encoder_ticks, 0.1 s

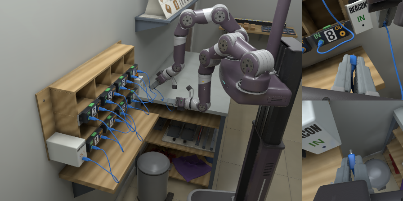R joints 6 44 45 92 11 -44 10, 504 -270 155, 64 -21 -74, -42 -90 -12, 12. L joints -57 76 42 70 35 -89 154, 417 -125 141, 92 -37 -13, -38 -78 -50, 12. Torso joints 946. Base. Camera 434 1262 902, 4 -87 -48, -100 -7 3
2121,2550,2560,3092,2175,1552,2163,12,1401,2911,2525,2847,2445,1035,3804,12,946,0,0,2048

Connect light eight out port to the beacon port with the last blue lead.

2150,2547,2563,3089,2081,1562,2232,0,1395,2911,2522,2844,2454,1039,3797,0,947,0,0,2048
